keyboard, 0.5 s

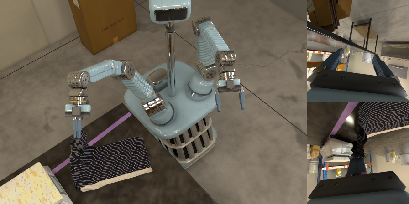R -377 1193 735, -6 59 -81, 99 10 0, 3. L 267 1254 887, 5 47 -88, 100 0 6, 93. Camera 2250, -5 80 60, 100 6 0

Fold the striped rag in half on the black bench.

R> d103 f6 w10 i3 q1 j8
